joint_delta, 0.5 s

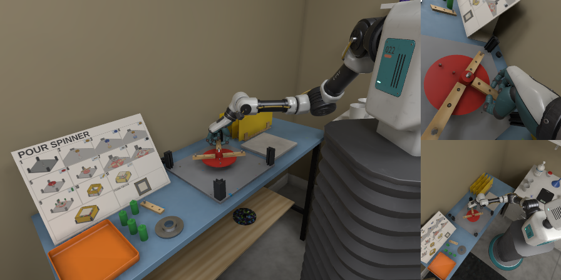R joints -2 43 97 41 -56 3, 446 -445 72, 1 1 -100, 100 5 1, 9, tips 18 30 107, 18 63 108, 6 45 63, -10 43 56, -22 42 51. Torso joints 442. Base. Camera 440 526 573, 4 -90 -44, -100 -2 -5

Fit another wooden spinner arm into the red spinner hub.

R529495475539476443491t500506497i501492496m500500500r500499500l501499500 B500500500
